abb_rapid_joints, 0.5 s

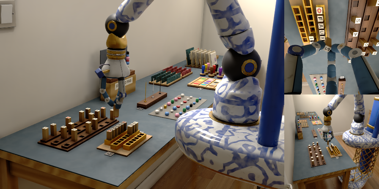R joints -38 20 -25 120 12 42 37, 432 105 121, 2 0 -100, 85 -53 2, 10, tips 0 -24 147, 7 4 146, -7 4 146. Torso joints 520. Base. Camera -155 1070 482, 43 -86 -28, -89 -46 4
MoveAbsJ [-38.0,19.5,-25.4,120.2,12.2,41.6,36.7], vmax, fine, tool0;
g_MoveTo 10.2;
Set_thumb [0.0,-23.8,146.7];
Set_index [6.6,3.7,146.2];
Set_middle [-7.0,3.9,145.9];
Set_torso [519.5];
Set_base [0.0,0.0,0.0];

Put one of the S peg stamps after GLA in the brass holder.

MoveAbsJ [-38.2,16.0,-17.5,129.8,8.0,33.8,15.9], vmax, fine, tool0;
g_MoveTo 0.0;
Set_thumb [0.0,-21.4,145.9];
Set_index [4.3,2.7,145.2];
Set_middle [-5.3,3.2,145.1];
Set_base [-0.1,0.0,0.0];
